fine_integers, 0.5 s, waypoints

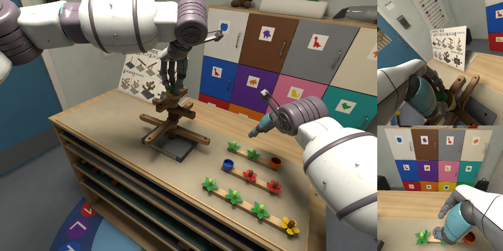R 898 -245 153, 14 48 -87, 96 -29 -1, 13, tips 21 35 153, 23 81 155, 9 55 93. L 821 69 276, 0 -1 -100, -47 -88 1, 27, tips 21 -35 153, 33 -82 154, 9 -82 155. Base. Camera 277 -255 572, 73 34 -59, 46 -88 7
89781,-24455,15270,-22294,-16416,-5846,1291,2130,3468,15308,2316,8137,15484,865,5461,9309,82095,6905,27607,30377,-7515,65,2663,2129,-3485,15294,3346,-8213,15430,947,-8164,15531,0,0,0

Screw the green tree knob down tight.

89829,-24346,15244,-22296,-16421,-5840,1274,2133,3487,15306,2307,8169,15489,913,5458,9274,82118,7025,27539,26976,-16002,-67,857,2224,-4675,15011,3248,-7665,15309,821,-7374,15264,8,-11,1
